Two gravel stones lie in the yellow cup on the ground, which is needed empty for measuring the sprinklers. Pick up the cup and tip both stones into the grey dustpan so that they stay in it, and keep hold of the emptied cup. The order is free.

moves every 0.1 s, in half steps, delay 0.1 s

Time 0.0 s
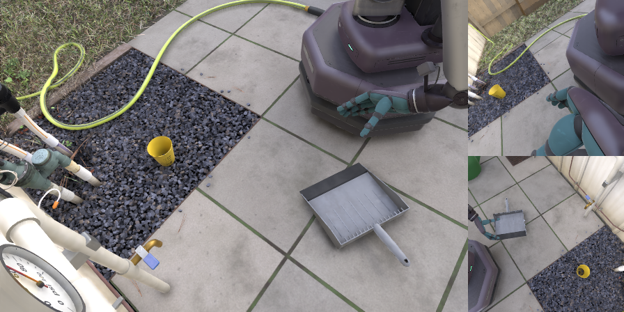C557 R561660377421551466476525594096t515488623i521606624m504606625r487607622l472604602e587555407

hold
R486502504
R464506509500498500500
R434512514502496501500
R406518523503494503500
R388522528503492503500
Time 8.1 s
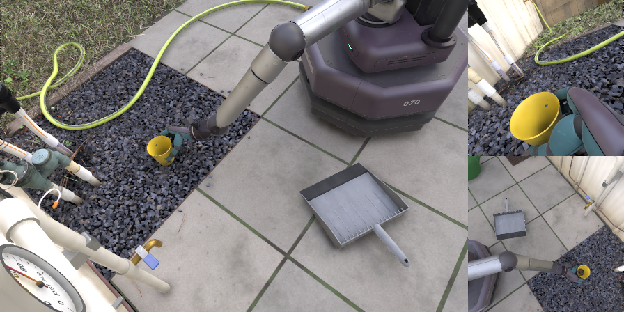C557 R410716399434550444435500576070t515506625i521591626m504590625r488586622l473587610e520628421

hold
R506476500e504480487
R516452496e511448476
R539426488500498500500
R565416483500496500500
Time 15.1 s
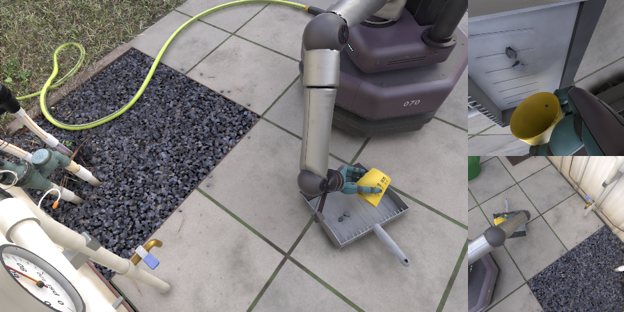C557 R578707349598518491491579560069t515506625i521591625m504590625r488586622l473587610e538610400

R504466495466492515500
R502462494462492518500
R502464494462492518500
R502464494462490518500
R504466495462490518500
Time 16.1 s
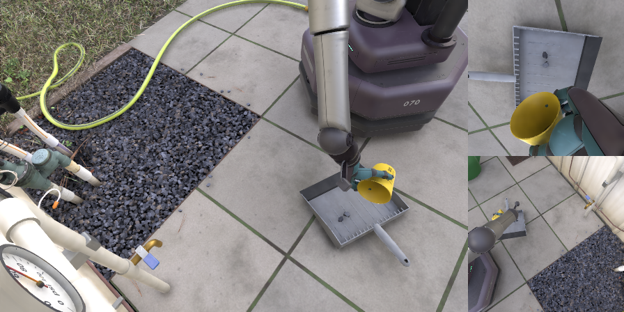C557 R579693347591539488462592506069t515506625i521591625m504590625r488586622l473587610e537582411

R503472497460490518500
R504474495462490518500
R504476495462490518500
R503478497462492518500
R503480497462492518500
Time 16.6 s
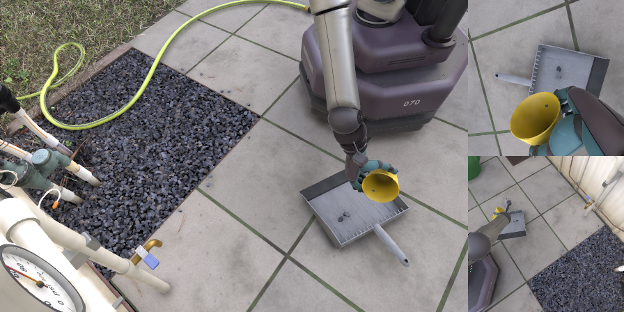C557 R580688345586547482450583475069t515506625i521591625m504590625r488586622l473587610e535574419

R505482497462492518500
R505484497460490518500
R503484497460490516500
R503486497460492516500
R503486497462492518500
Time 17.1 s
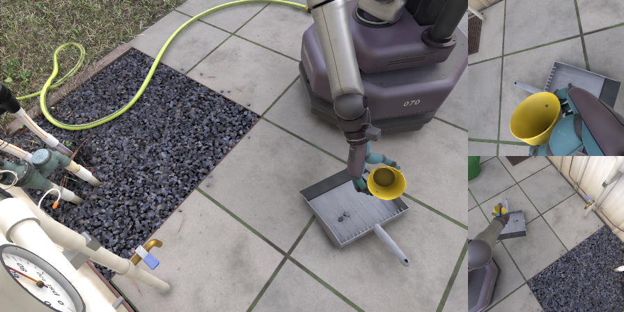C557 R580685344581552473442563448069t515506625i521591625m504590625r488586622l473587610e531573425

R505488497462492518500
R505488497462490518500
R505490497460490516500
R503492497460490516500
R503494497460492518500
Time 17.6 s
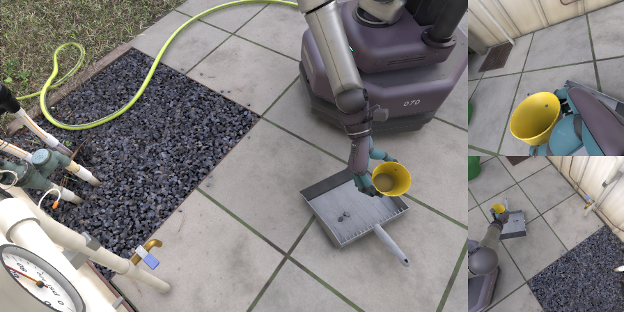C557 R581683343575554462439535429069t515506625i521590625m504590625r488586622l473587610e526579429

R503496497462492518500
R505496497462492516500e477548502
R502498499467492513500
R502498499474494511500
hold
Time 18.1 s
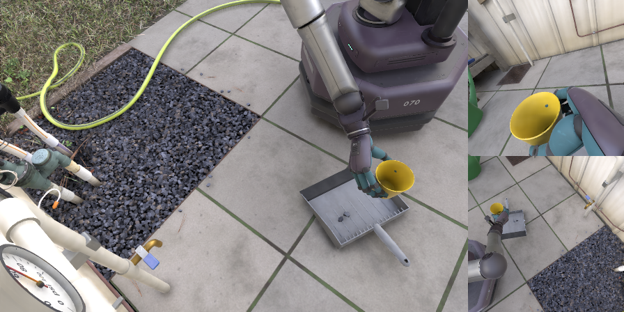C557 R582682342571551452442505419069t515506625i521590625m504590625r488586622l473587610e520589430

hold
hold
hold
hold
hold
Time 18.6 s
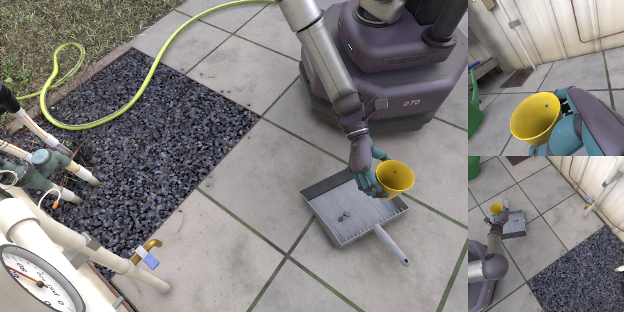C557 R582682342571551450442501418069t515506625i521590625m504590625r488586622l473587610e519592430

R502500501
hold
hold
hold
hold
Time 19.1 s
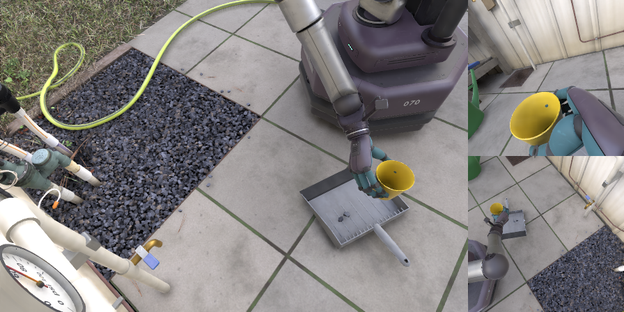C557 R582682342571551450442501418069t515506625i521590625m504590625r488586622l473587610e519592430

Ri500492501m499496501
hold
hold
hold
hold
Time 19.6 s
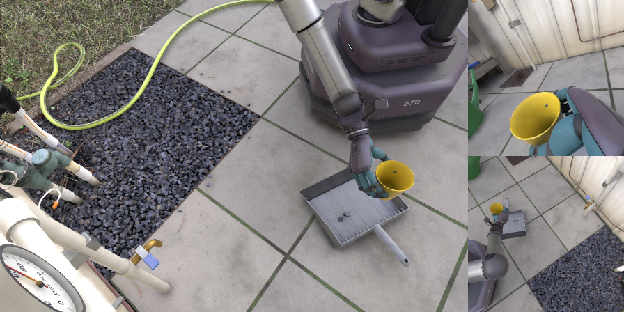C557 R582682342571551450442501418070t515506625i521591626m503590626r488586622l473587610e519592430

hold
hold
hold
hold
hold
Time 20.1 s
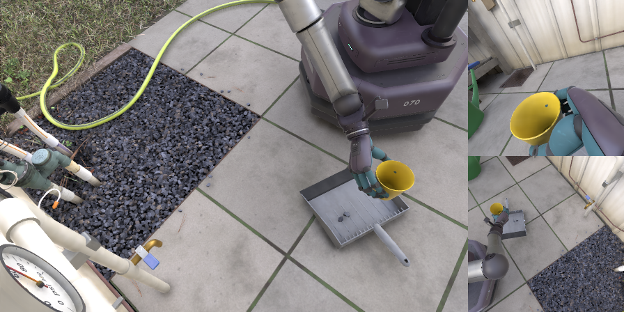C557 R582682342571551450442501418070t515506625i521591626m503590626r488586622l473587610e519592430

hold
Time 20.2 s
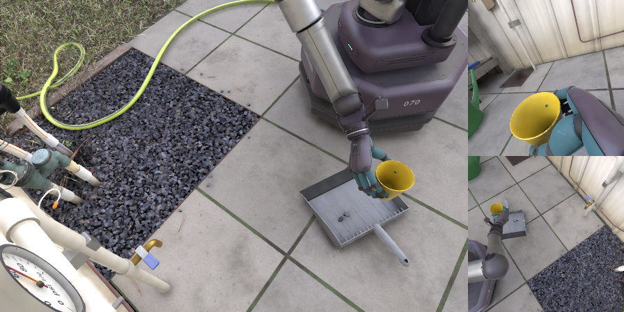C557 R582682342571551450442501418070t515506625i521591626m503590626r488586622l473587610e519592430

hold
hold
hold
hold
hold
hold
hold
hold
hold
hold
hold
hold
Rt500513499i500491500m501495499
hold
hold
hold
hold
hold
hold
hold
hold
hold
hold
hold
hold
hold
hold
hold
hold
hold
hold
hold
hold
hold
hold
Rt502514500m500497500
hold
hold
hold
hold
hold
hold
hold
hold
hold
hold
hold
hold
hold
hold
hold
hold
Rt500514500m500496500
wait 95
done
